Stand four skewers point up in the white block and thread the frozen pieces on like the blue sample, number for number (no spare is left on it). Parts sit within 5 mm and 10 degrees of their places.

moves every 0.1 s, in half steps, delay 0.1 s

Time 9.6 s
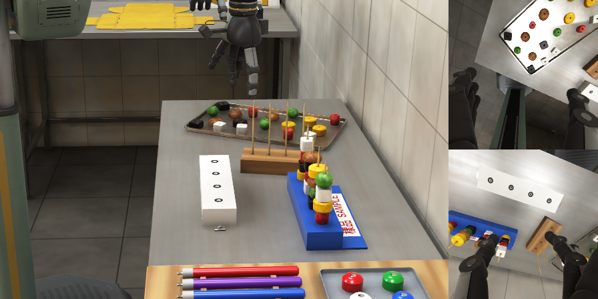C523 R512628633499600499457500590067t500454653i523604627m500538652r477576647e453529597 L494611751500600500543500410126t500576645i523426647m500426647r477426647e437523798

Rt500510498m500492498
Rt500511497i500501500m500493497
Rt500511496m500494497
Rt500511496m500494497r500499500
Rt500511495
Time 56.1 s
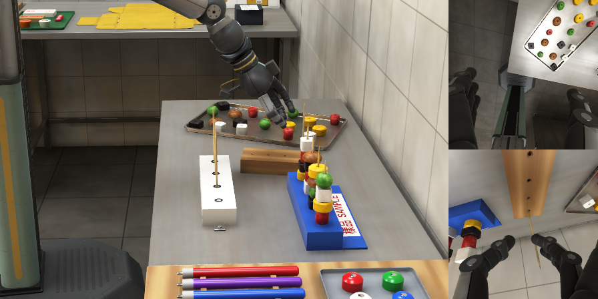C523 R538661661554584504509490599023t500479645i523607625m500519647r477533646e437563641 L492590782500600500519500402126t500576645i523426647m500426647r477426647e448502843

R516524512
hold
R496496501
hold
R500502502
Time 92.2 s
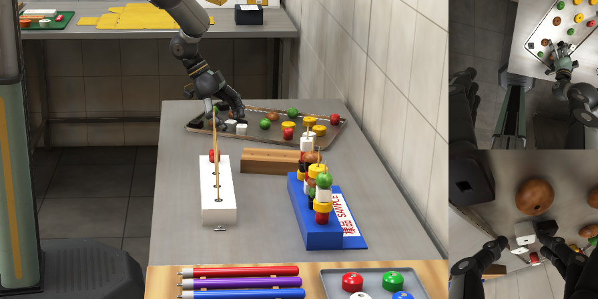C523 R505684729552583481550488586045t500468645i523606626m500531647r477533646e468584676 L492590782500600500519500402126t500576645i523426647m500426647r477426647e448502842

R498480500e505492505
R500464502e506488501
R499464504498494500500
R501472506498488500500
R501482504498478500500
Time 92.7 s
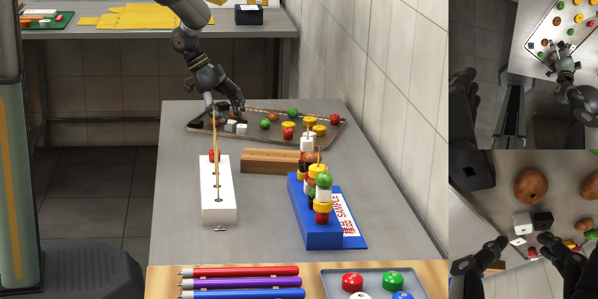C523 R506678729552583481549489586043t500468645i523606626m500528648r477533646e469582676 L492590782500600500519500402126t500576645i523426647m500426647r477426647e448502842

R502488502498468500500
R500492500500464500500
R498494500500466500500
R500494500500468498500
R500494502500468498500e485470474
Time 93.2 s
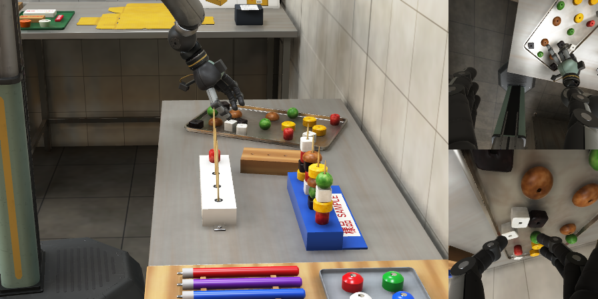C523 R506676730555584495524490596043t500467645i523606626m500528648r477533646e465574666 L492590782500600500519500402126t500576645i523426647m500426647r477426647e448502842

R500494502498470500500
R500494502498470500500
R500496502500468500500
R500494500500468498500
R500496500498468498500
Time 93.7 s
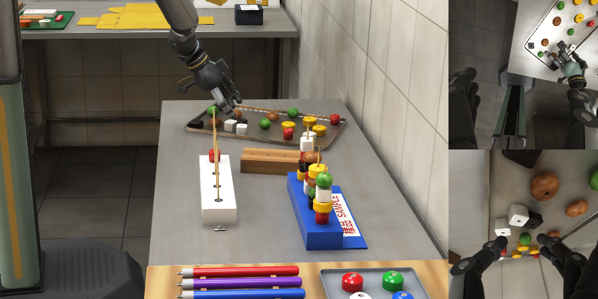C523 R507675730554583512493490599043t500467645i523606626m500528648r477533646e460567657 L492590782500600500519500402126t500576645i523426647m500426647r477426647e448502843

R500496500498468500500e477500479
R502496500498470500500
R500496500500470500500
R502496500500470500500
R502496500498470500500
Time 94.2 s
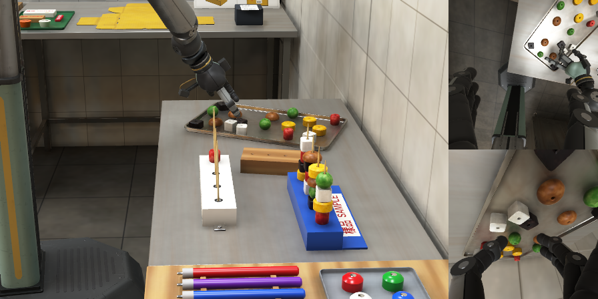C523 R507674730548583526464491593043t500467645i523606626m500528648r477533646e455565653 L492590782500600500519500402126t500576645i523426647m500426647r477426647e448502843

R500496502498470500500
R500496502498468500500
R502496502498468500500
R502496502500470500500e495500495
R504496503500470500500
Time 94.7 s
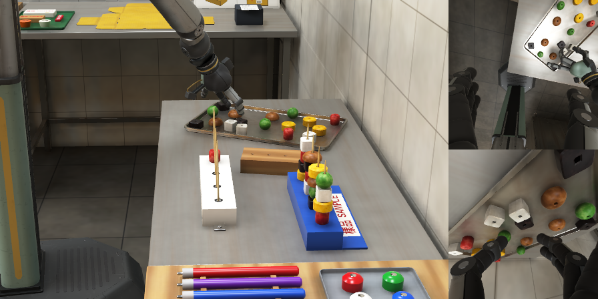C523 R508674731540584537441493581043t500467645i523606626m500528648r477533646e454563651 L492590782500600500519500402126t500576645i523426647m500426647r477426647e448502843

R502496502498468500500
R505494505498466500500
R505496507498468500500
R513494512498478500500
R516492518500490500500
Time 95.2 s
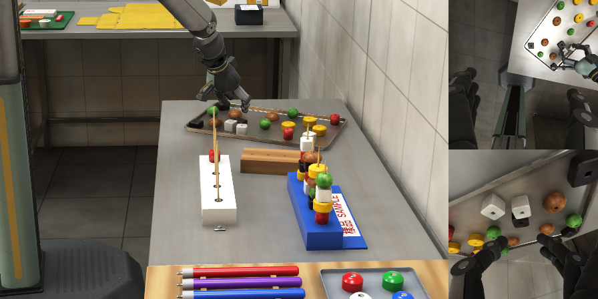C523 R510673732526584547419493558043t500467645i523606626m500528648r477533646e456563653 L492590782500600500519500402126t500576645i523426647m500426647r477426647e448502843

R515498520500496500500
R512506518
R505506511
hold
R498498502
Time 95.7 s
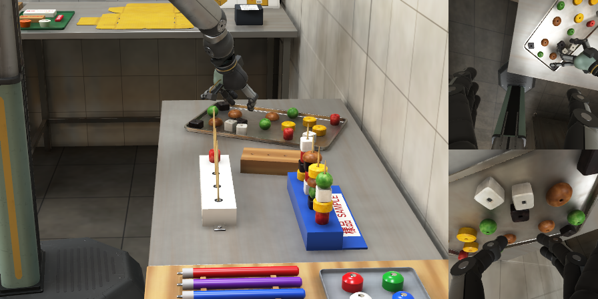C523 R513674736525584548417493555043t500467645i523606626m500528648r477533646e459563656 L492590782500600500519500402126t500576645i523426647m500426647r477426647e448502843

hold
R498500502
R498514502
R496532501
R496542501
R498542500500502498500
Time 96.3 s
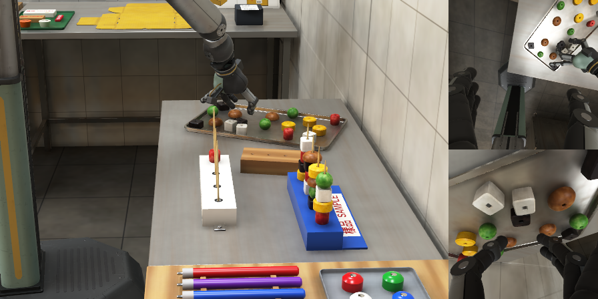C523 R513679736525584548417493555043t500467645i523606626m500528648r477533646e460567658 L492590782500600500519500402126t500576645i523426647m500426647r477426647e448502843

R498534502
R498522502
R498510502500500500500
R498502502
hold
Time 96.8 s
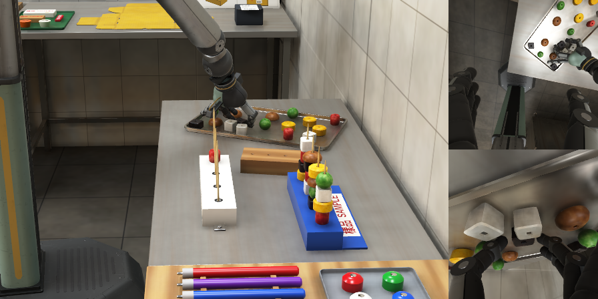C523 R513686736525584548417493556043t500467645i523606626m500528648r477533646e461570660 L492590782500600500519500402126t500576645i523426647m500426647r477426647e448502843

hold
Rt500507500m500495500
Rm500494499
Rt500507500m500494499
Rt500506500
hold
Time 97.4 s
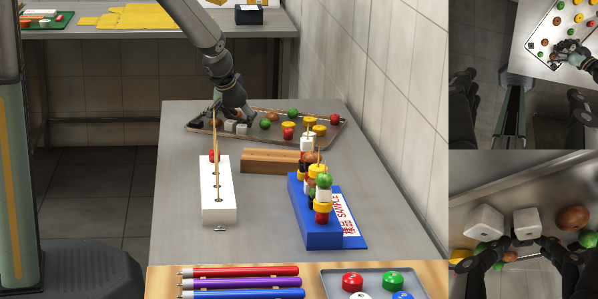C523 R513686736525584548417493556030t500474645i523606626m500522647r477533646e461570660 L492590782500600500519500402126t500576645i523426647m500426647r477426647e448502843

Rt500504500
Rt500507498m500497499
Rt500508497m500496499
Rt500508498m500495499
Rt500507498m500494499
Rm500493498
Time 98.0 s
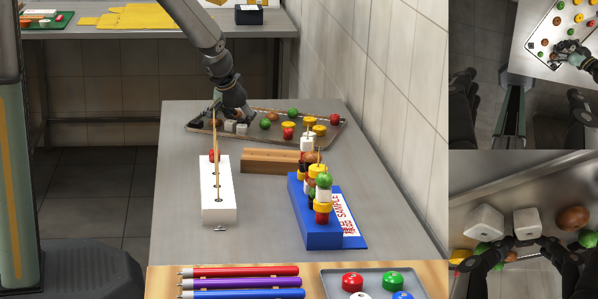C523 R513686736525584548417493556027t500479644i523606626m500523647r477533646e461570660 L492590782500600500519500402126t500576645i523426647m500426647r477426647e448502843

Rt500504499
R498494502
R496474499
R497450495e494470485
R495428481500504500500
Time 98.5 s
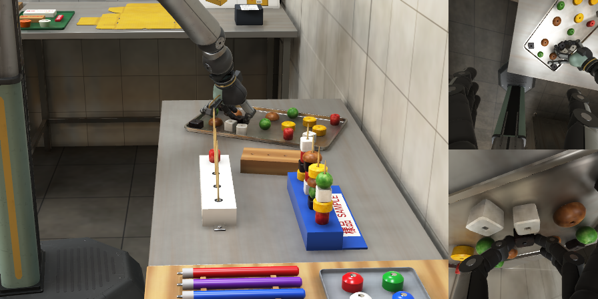C523 R513683735525584548417493556025t500480644i523606626m500522647r477533646e460569659 L492590782500600500519500402126t500576645i523426647m500426647r477426647e448502843

R489416462500510500500
R486414444502516500500
R483420429502518500500
R484424423502522500500
R483426421502526498500
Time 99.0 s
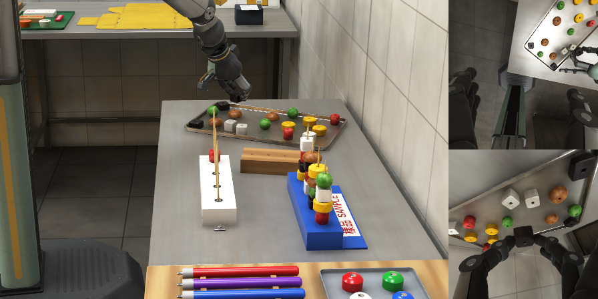C523 R510659719532583544427492568024t500480644i523606626m500522647r477533646e441557642 L492590782500600500519500402126t500576645i523426647m500426647r477426647e448502843

R483428421500528498500
R483430419500528500500
R481436415502530500500
R480444410502530498500
R480458406502530498500e411502486
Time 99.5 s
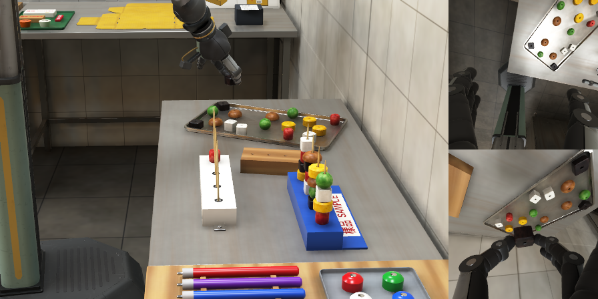C523 R506642696545582535448492585024t500480644i523606626m500522647r477533646e415554633 L492590782500600500519500402126t500576645i523426647m500426647r477426647e448502843

R479468400502532500500e415506490
R480482398500530500500e426508496
R480492396500530498500e432504499
R480496396500530498500e439504502
R478496394500528498500e447504505
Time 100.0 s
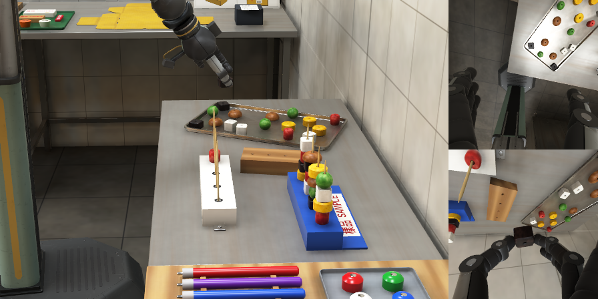C523 R502638670553582523472491595024t500480644i523606626m500522647r477533646e397555631 L492590782500600500519500402126t500576645i523426647m500426647r477426647e448502843

R480496396502524498500e453504506
R480500396502522500500e465504505
R481504403500520500500
R483504415498516500500
R486512438
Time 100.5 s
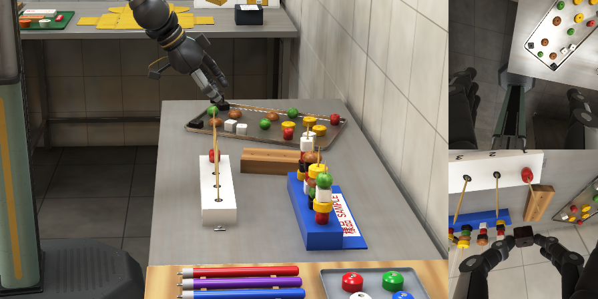C523 R497638640557581512493490599024t500480644i523606626m500522647r477533646e384556633 L492590782500600500519500402126t500576645i523426647m500426647r477426647e448502843

R491516462500504500500
R494512485
hold
hold
hold
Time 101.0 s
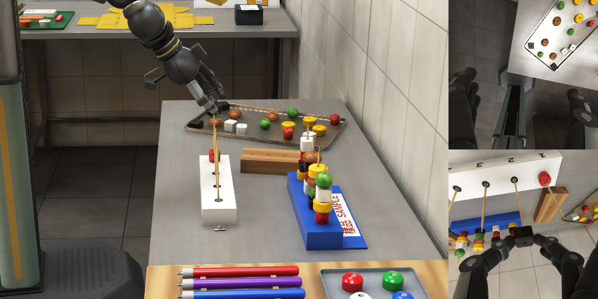C523 R496641634557581511495490599024t500480644i523606626m500522647r477533646e384555633 L492590782500600500519500402126t500576645i523426647m500426647r477426647e448502843

hold
R497498504499498506500
R499500506498498512500
R501504504499498510500
R499508504
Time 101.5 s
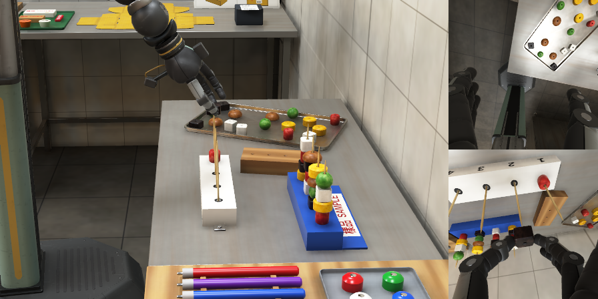C523 R496642635553584511495490599024t500480644i523606626m500522647r477533646e386555632 L492590782500600500519500402126t500576645i523426647m500426647r477426647e448502843

R496508501
R496508501
R496508501
R498510502
R500512502
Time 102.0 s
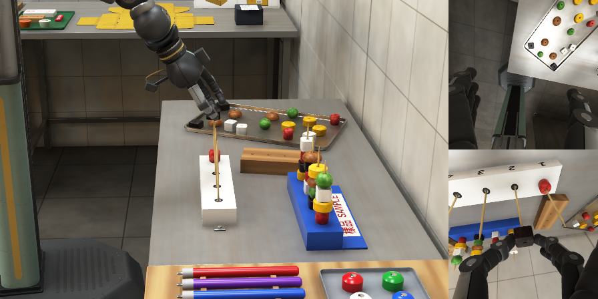C523 R496645635552585511494490599024t500480644i523606626m500522647r477533646e388555632 L492590782500600500519500402126t500576645i523426647m500426647r477426647e448502843

R500518500e510508499
R502530498e518510498
R504542499e527510498
R502548498e529506498
R498548502
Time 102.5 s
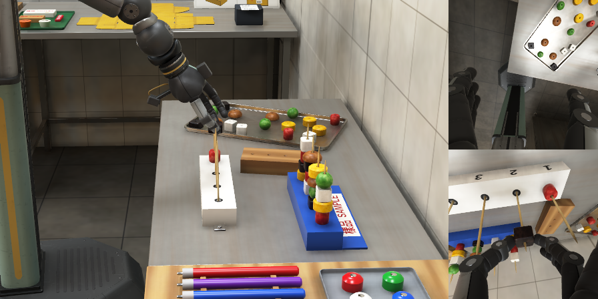C523 R497654634552585511494490599024t500480644i523606626m500522647r477533646e392556632 L492590782500600500519500402126t500576645i523426647m500426647r477426647e448502843

R498548502
R498548502
R498548502e549494499
R498548502e557488500
R497550504e560492502
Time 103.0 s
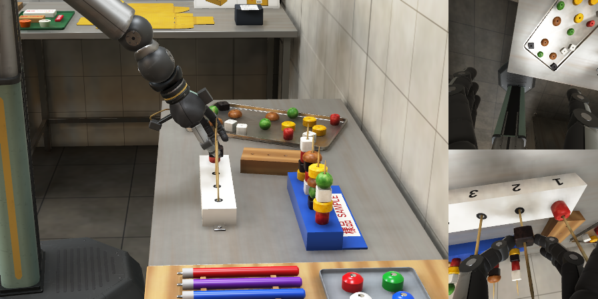C523 R497669634552585511494490599024t500480644i523606626m500522647r477533646e404555631 L492590782500600500519500402126t500576645i523426647m500426647r477426647e448502843

R498548502e554500505
R498532502e542502504
R498514502
hold
R496498501
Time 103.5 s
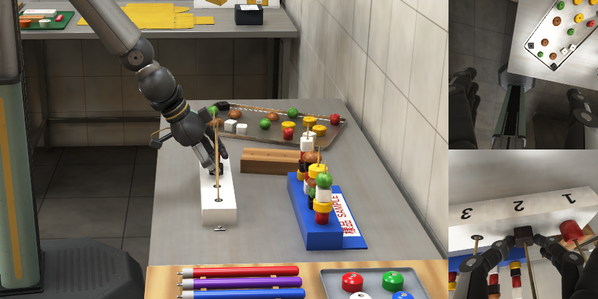C523 R497677634552585511494491599024t500480644i523606626m500522647r477533646e412555632 L492590782500600500519500402126t500576645i523426647m500426647r477426647e448502843

hold
hold
hold
Rt500493500m500504500
Rt500494500
Rt500495499
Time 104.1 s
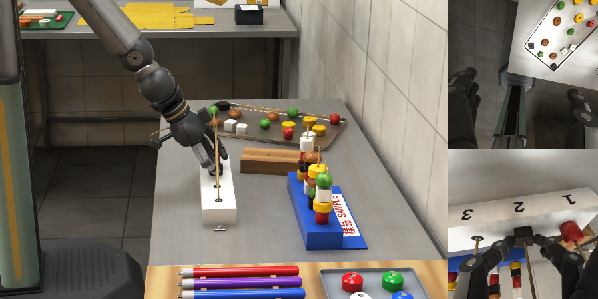C523 R497677634552585511494491599027t500478644i523606626m500523646r477533646e412555632 L492590782500600500519500402126t500576645i523426647m500426647r477426647e448502843

Rt500494500m500504500
Rt500493500m500504500
Rt500495501
hold
hold
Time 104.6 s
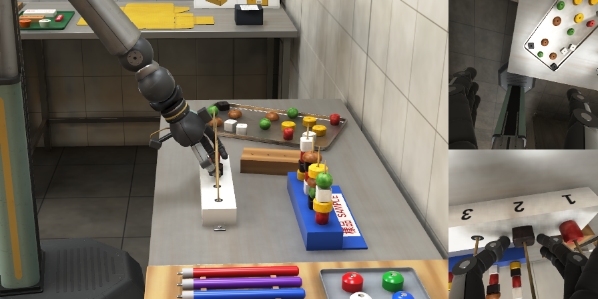C523 R497677634552585511494491599040t500471644i523606626m500528647r477533646e412555632 L492590782500600500519500402126t500576645i523426647m500426647r477426647e448502843

Rm500501500
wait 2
R480480499
R464458495e450480493
R455432492500502500500e428470494 Le501500494
R457414492500504500500
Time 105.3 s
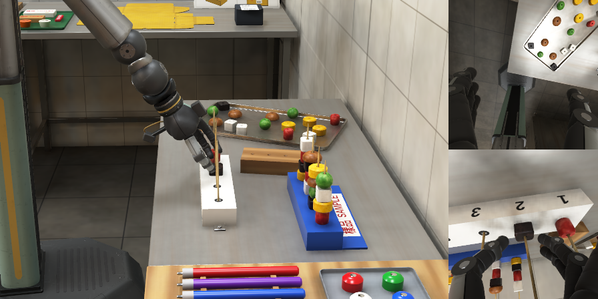C523 R491669633552585511495491599042t500469645i523606626m500529647r477533646e401551631 L492590782500600500519500402126t500576645i523426647m500426647r477426647e448501843

R470400496500506502500
R486396502502508502500
R498410518502508502500
R505422537502510502500
R512442562503512505500e494500501
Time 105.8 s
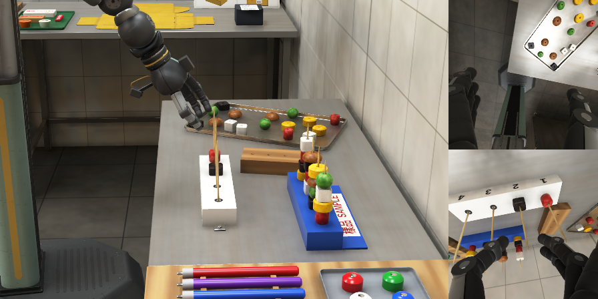C523 R488645636551586507503490599042t500469645i523606626m500529647r477533646e385544633 L492590782500600500519500402126t500576645i523426647m500426647r477426647e448502843

R515460585503512505500e512508498
R517480597501512504500e533510494
R520492606501514504500e549514493
R520498606503516505500
R520496606503516505500
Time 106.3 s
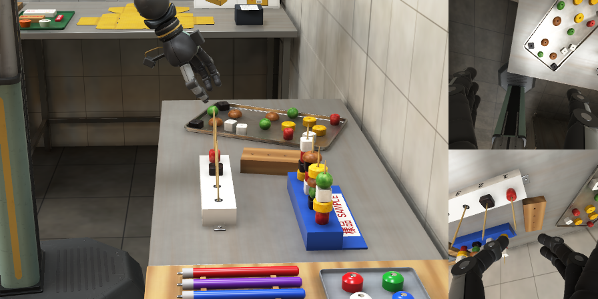C523 R492639658549587503515489598042t500469645i523606626m500529647r477533646e391546632 L492590782500600500519500402126t500576645i523426647m500426647r477426647e448502843

R518498607503516505500
R518502607503518505500
R518508605503518505500
R518518603503516505500
R517530599503516505500
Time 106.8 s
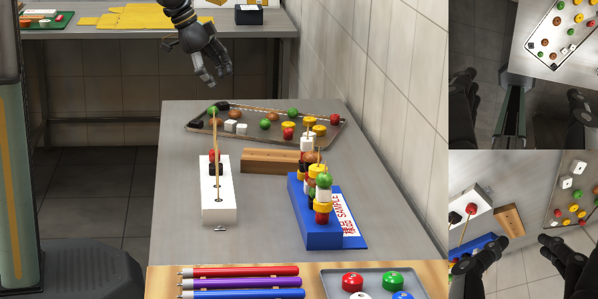C523 R498641687545589498530487594042t500469645i523606626m500529647r477533646e416551633 L492590782500600500519500402126t500576645i523426647m500426647r477426647e448502843

R516540593501516504500
R514552591501514504500e621536561
R515560585501514504500
R513562581501512504500
R511564582503512505500
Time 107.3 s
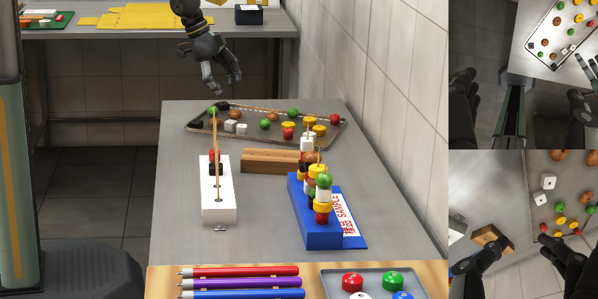C523 R503657713540591493544487589042t500469645i523606626m500529647r477533646e454564652 L492590782500600500519500402126t500576645i523426647m500426647r477426647e448502842

R512562576502510502500
R510562572502506502500
R509554556
R505542537
R502522518500500498500
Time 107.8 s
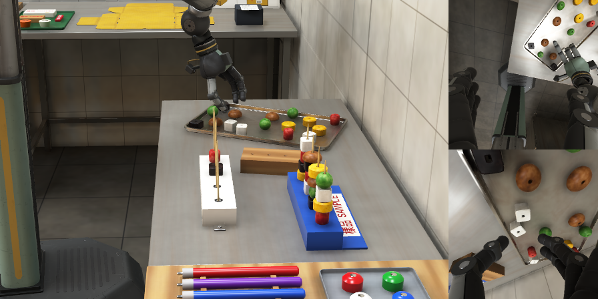C523 R506672728538592492549487586042t500469645i523606626m500529647r477533646e465573666 L492590782500600500519500402126t500576645i523426647m500426647r477426647e448502842

R497506506
hold
hold
R498524502500502500500e505506511
R499550504
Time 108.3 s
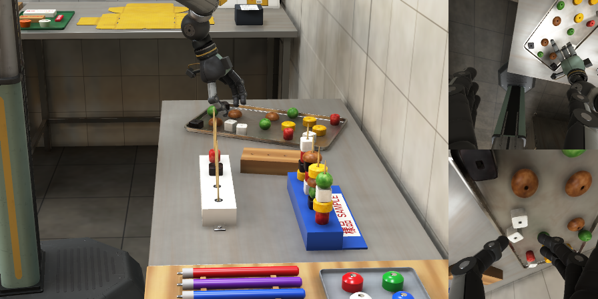C523 R506674730539592492549487586042t500469645i523606626m500529647r477533646e466575668 L492590782500600500519500402126t500576645i523426647m500426647r477426647e448502842

R498552502
R496542499
R498520502
R498506502500500500500
hold
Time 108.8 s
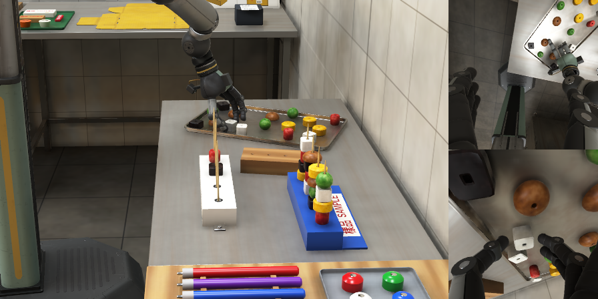C523 R506685730538592491550487586043t500469645i523606626m500529647r477533646e466580671 L492590782500600500519500402126t500576645i523426647m500426647r477426647e448502842

hold
Rt500506500m500496500
hold
Rt500506500
Rt500506500m500496500
Rt500505500m500496500
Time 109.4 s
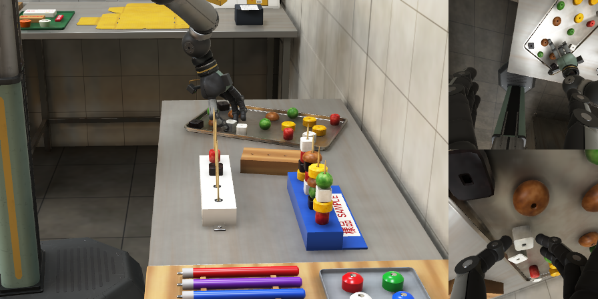C523 R506685730538592492550487586033t500475645i523606626m500525647r477533646e466580671 L492590782500600500519500402126t500576645i523426647m500426647r477426647e448502842

Rm500496500
Rm500496500
hold
Rt500502500m500496500
Rt500503499m500496500
Rt500504499m500496500
Rt500504499m500495499
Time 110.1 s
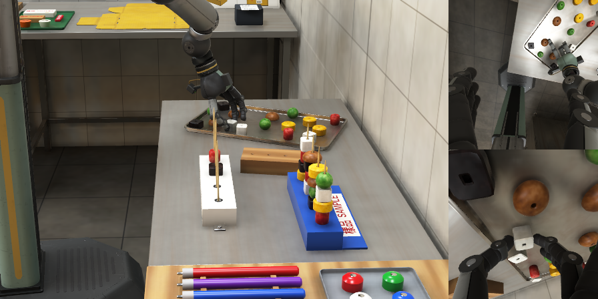C523 R506685730538592492550487586025t500479645i523606626m500521647r477533646e466580671 L492590782500600500519500402126t500576645i523426647m500426647r477426647e448502842

R498494502t500504499m500494499
R498476500m500494498
R498452498
R494430483500498500500
R493418463500494500500e482450455
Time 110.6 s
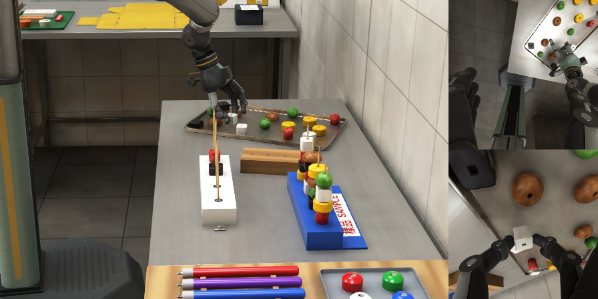C523 R506678729538592492550487586023t500479645i523606626m500520647r477533646e466578669 L492590782500600500519500402126t500576645i523426647m500426647r477426647e448502842

R494416443500492500500
R491422430500490500500
R490426422500488500500
R491428418498486500500
R491430420498486500500
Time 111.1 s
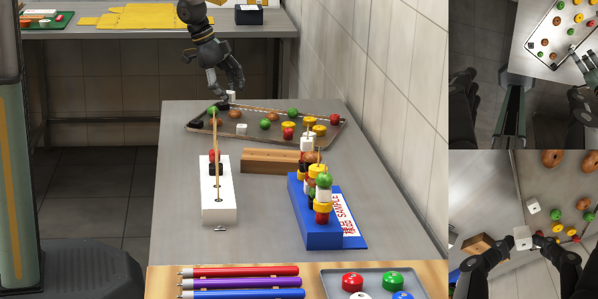C523 R504657711539592496541486590022t500479645i523606626m500519647r477533646e454564651 L492590782500600500519500402126t500576645i523426647m500426647r477426647e448502842

R491430420500484502500
R491434416500482500500
R492442412500482500500
R491452404500484500500
R489464402500484500500
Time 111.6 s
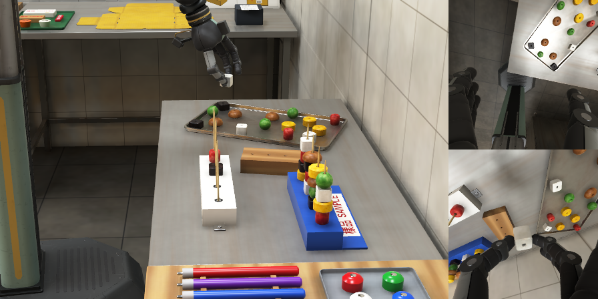C523 R502639685539592503525486596022t500479645i523606626m500519647r477533646e422552634 L492590782500600500519500402126t500576645i523426647m500426647r477426647e448502843

R490476398500482500500
R490486394500482500500
R490492394498482500500e445494492
R490496396498484500500e458500496
R490498396500484500500e470498498
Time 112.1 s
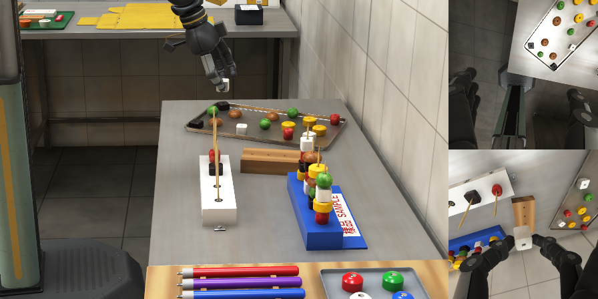C523 R500636659537592509511486598022t500479645i523606626m500519647r477533646e406549632 L492590782500600500519500402126t500576645i523426647m500426647r477426647e448502843

R488500393500484500500e478496497
R488500393498486500500
R488498395498488500500
R489500404498490500500
R490506414500492500500
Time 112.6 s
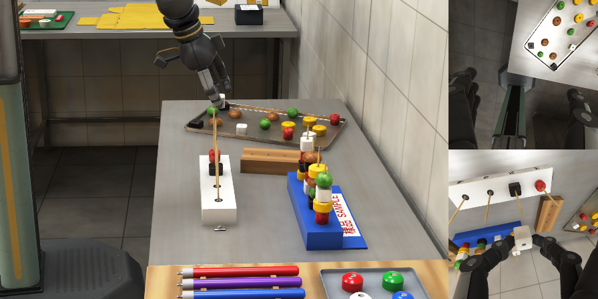C523 R498636630536592514498486599022t500479645i523606626m500519647r477533646e401548631 L492590782500600500519500402126t500576645i523426647m500426647r477426647e448502843

R492512438
R495516465
R496512485498500500500
R498502498
hold
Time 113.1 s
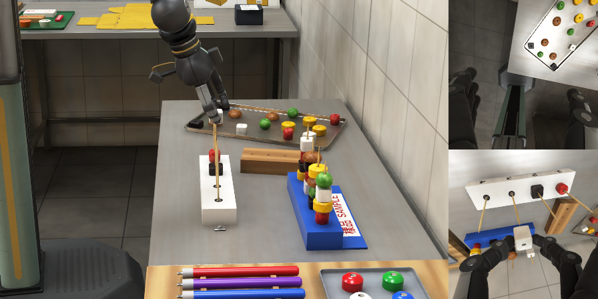C523 R497640618535592515495486599022t500479645i523606626m500519647r477533646e404548631 L492590782500600500519500402126t500576645i523426647m500426647r477426647e448502843

hold
R498506502
R498514502
R497514504498500500500
R497512504
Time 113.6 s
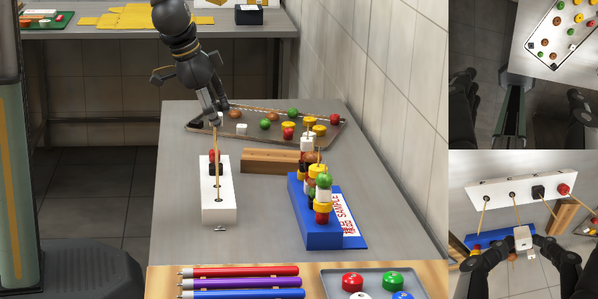C523 R497642618535592515495486599022t500479645i523606626m500519647r477533646e405548631 L492590782500600500519500402126t500576645i523426647m500426647r477426647e448502843

R498510502
R498508502
R498512502
R500516500
R500526498501500496500
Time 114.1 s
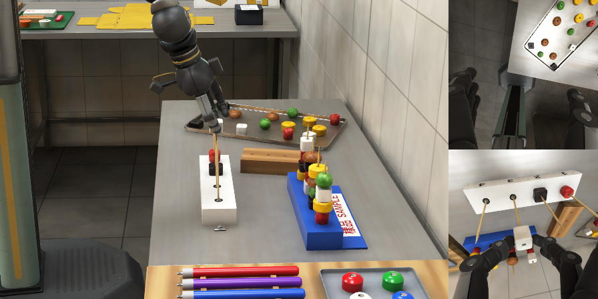C523 R497646618535592514495487599022t500479645i523606626m500519647r477533646e406549631 L492590782500600500519500402126t500576645i523426647m500426647r477426647e448502843

R500536498501502494500
R498540498501502492500
R498540500499500492500
R496540501499500490500
R496540501499502490500
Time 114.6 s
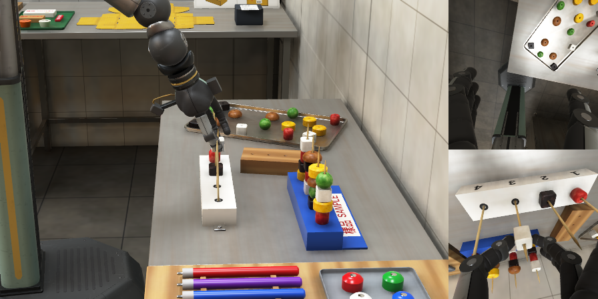C523 R498658617542590514495487599022t500479645i523606626m500519647r477533646e408550632 L492590782500600500519500402126t500576645i523426647m500426647r477426647e448502843

R496540501
R498540502501500496500
R500540502
R498540502
R497540504
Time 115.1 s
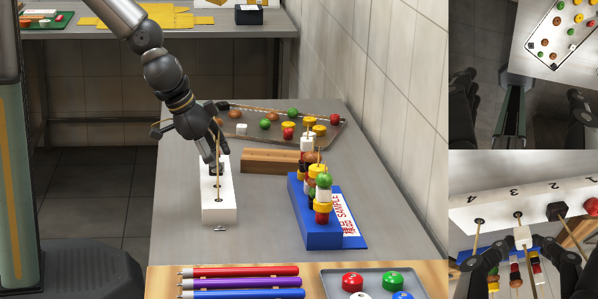C523 R498668617545588515495486599022t500479645i523606626m500519647r477533646e412552632 L492590782500600500519500402126t500576645i523426647m500426647r477426647e448502843

R498538502
R498526502
R497514504
hold
hold
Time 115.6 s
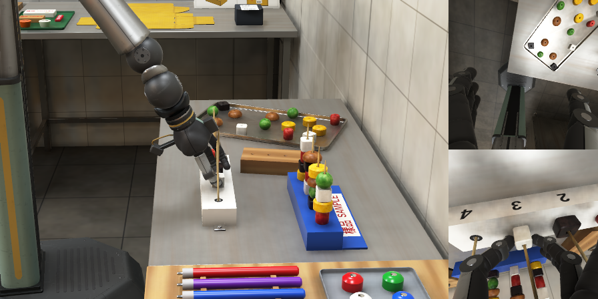C523 R498676617545588514495487599022t500479645i523606626m500519646r477533646e418556633 L492590782500600500519500402126t500576645i523426647m500426647r477426647e448502843

hold
Rt500493500m500504500
Rm500503499
hold
Rt500493500m500504500
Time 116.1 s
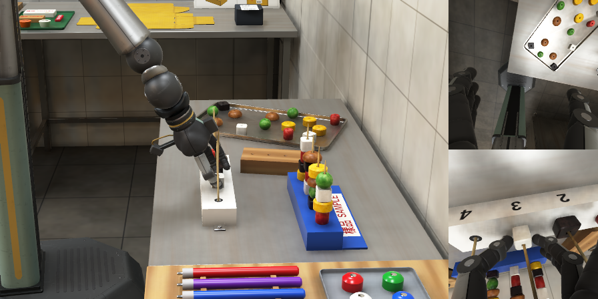C523 R498676617545588514495487599029t500474645i523606626m500521646r477533646e418556633 L492590782500600500519500402126t500576645i523426647m500426647r477426647e448502843

Rt500492500m500506501
Rt500492500m500506501
Rt500493500m500506501
Rm500505500
Rm500505500
